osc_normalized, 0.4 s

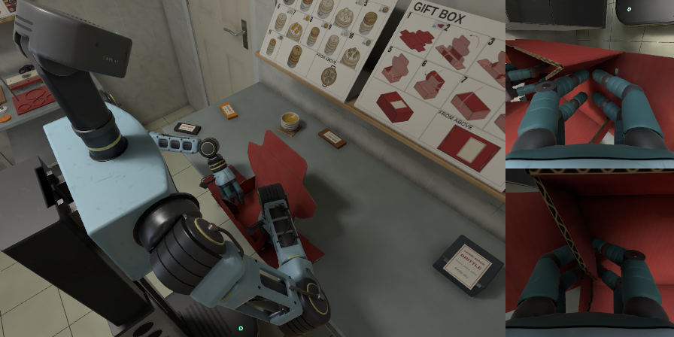R 346 -97 817, 0 0 -100, 4 100 0, 0, tips 18 -6 130, 19 9 130, -19 6 130, -19 -8 130. L 327 81 828, -3 -66 -75, 3 75 -67, 3, tips 19 11 131, 19 -9 131, -19 -11 131, -19 10 131. Base. Camera 45 -478 1703, 36 56 -75, 80 -60 -6

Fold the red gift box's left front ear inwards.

[0.000, -0.002, 0.000, 0.000, 0.000, 0.000, 1.00, 0.000, 0.000, 0.000, 0.000, 0.000, 0.000, 0.000, 0.000, 0.000, 0.000, 0.000, 0.000, -0.010, 0.041, 0.001, 0.000, 0.000, 0.000, 0.87, 0.000, 0.000, 0.000, 0.000, -0.008, 0.004, 0.000, 0.000, 0.000, 0.000, 0.000, 0.000, 0.000, 0.000, 0.000]
